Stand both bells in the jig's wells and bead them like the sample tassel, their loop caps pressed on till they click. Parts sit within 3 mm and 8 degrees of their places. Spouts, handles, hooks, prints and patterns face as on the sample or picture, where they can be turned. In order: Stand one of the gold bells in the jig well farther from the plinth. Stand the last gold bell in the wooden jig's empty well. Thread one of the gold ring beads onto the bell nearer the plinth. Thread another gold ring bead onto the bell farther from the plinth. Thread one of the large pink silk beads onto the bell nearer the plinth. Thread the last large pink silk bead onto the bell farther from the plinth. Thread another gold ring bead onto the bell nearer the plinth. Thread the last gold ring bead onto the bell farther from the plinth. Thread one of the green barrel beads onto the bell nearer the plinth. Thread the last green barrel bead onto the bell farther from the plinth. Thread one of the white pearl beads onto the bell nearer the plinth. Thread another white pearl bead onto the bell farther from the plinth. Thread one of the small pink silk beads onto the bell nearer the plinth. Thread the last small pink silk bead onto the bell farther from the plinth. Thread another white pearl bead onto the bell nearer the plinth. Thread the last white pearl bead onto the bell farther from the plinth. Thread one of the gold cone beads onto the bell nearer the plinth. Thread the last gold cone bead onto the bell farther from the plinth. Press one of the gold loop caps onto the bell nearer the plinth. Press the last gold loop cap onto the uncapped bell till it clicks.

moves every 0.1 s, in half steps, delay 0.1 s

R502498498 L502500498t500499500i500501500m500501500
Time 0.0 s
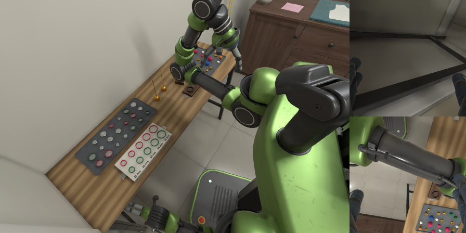C555 R536617390501600499405501532126t500425646i512574647m488574647e499641417 L432737277420554527551584483126t500575645i512426647m488426647e542727239

L512504500498504500500t500491500i500509500m500509500
L532510503494508499500t500488500i500512500m500512500
L562522506488516498500t500489500i500511500m500511500
L596532507481526495500t500489500i500511500m500511500
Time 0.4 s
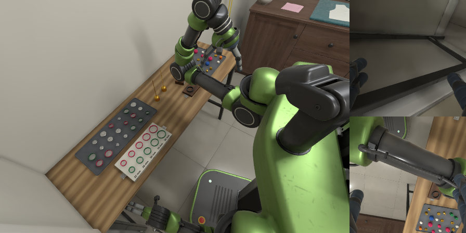C555 R536617390501600499405501532126t500425646i512574647m488574647e499641418 L434738277421555528551584480113t500566646i512436647m488436647e543727239

L621542501475534494500t500489500i500511500m500511500
L633546491469540493500t500489500i500511500m500511500
L622554471468540497500t500489500i500511500m500511500
L597562451470536499500t500494500i500503500m500503500
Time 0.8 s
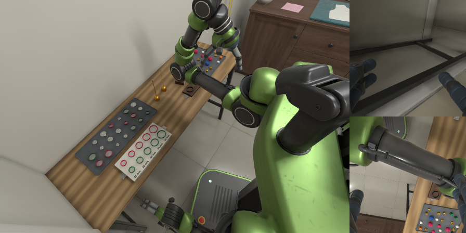C555 R536617390501600499405501532126t500425646i512574647m488574647e499641418 L452745277428561533548578461087t500553646i512448647m488448647e556723231

L573554451481530503500t500486500i500510500m500510500
L560534469498526502500t500497500i500503500m500503500
R500500498 L544514489506520501500t500497500i500504500m500504500
L529502499t500486498i500512499m500512499
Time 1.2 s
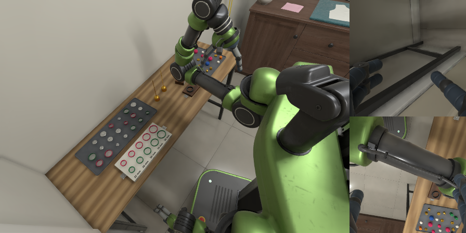C555 R536617390501600499405501532126t500425646i512574647m488574647e499641417 L464752271434564539540574446070t500543646i512456647m488456647e571716225

Lt500500499i500501500m500501500
Lt500503500
L502498498502500500500
hold
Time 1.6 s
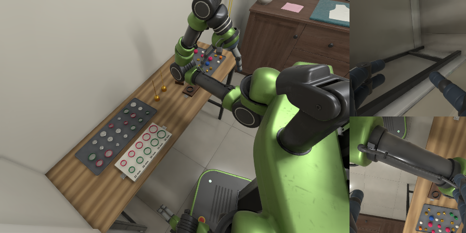C555 R536617390501600499405501532126t500425646i512574647m488574647e499642417 L466752271435563543538576447066t500542645i512458647m488458647e575713225

hold
hold
R502496498 L500498500
R502490498e500492500 L500492500e498494502
R502482498e500484500 L500484500e498484502
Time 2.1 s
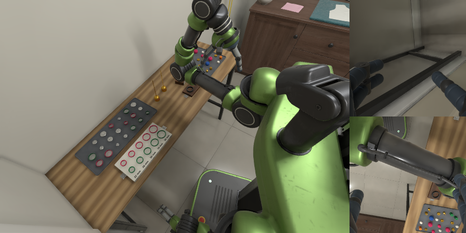C555 R536617390501600499405501532126t500425646i512574647m488574647e499641417 L466752271435563543538576447070t500544646i512457647m488457647e576713225

R503472496e500474500 L500472498e500472502
R503462496e498464500 L500464498e500462502
R503454496e498454498 L500454498e500452502
R500444498e498444500 L502444498e500446500
